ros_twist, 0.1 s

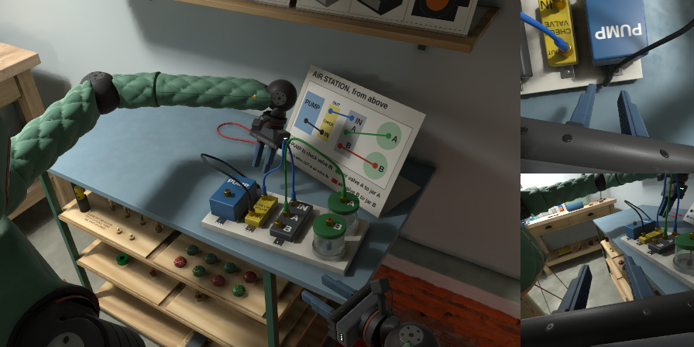R 471 -375 177, 13 98 -12, 99 -13 0, 45. L 796 50 92, -41 5 -91, 13 99 0, 31. Base. Camera -58 -732 941, 59 54 -60, 65 -76 -5

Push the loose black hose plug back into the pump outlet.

right_twist: {linear: {x: 0.000, y: 0.000, z: 0.000}, angular: {x: 0.00, y: 0.00, z: 0.00}}
right_gripper: {position: 0.045}
left_twist: {linear: {x: -0.029, y: -0.003, z: -0.054}, angular: {x: 0.01, y: 0.01, z: -0.09}}
left_gripper: {position: 0.031}
cmd_vel: {linear: {x: 0.000, y: 0.000}, angular: {z: 0.00}}
